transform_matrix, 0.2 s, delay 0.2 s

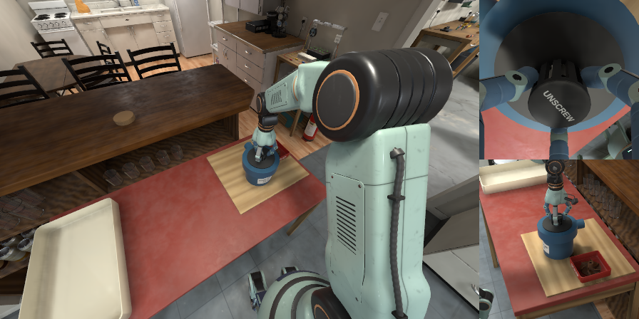R 506 43 186, 0 0 -100, -88 -47 0, 42, tips 0 -29 146, 25 15 146, -25 14 146. Base. Camera 48 200 731, 62 -8 -78, -13 -99 0
matrix: 0.469 -0.883 -0.003 0.506 -0.883 -0.469 0.005 0.043 -0.005 0.000 -1.000 0.186; gripper: 0.042; thumb: 0.000 -0.029 0.146; index: 0.025 0.015 0.146; middle: -0.025 0.014 0.146
base: 0.000 0.000 0.000

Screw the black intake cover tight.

matrix: 0.300 -0.954 -0.002 0.506 -0.954 -0.300 0.005 0.042 -0.005 0.000 -1.000 0.188; gripper: 0.028; thumb: 0.000 -0.003 0.133; index: -0.006 -0.003 0.127; middle: 0.005 -0.005 0.127
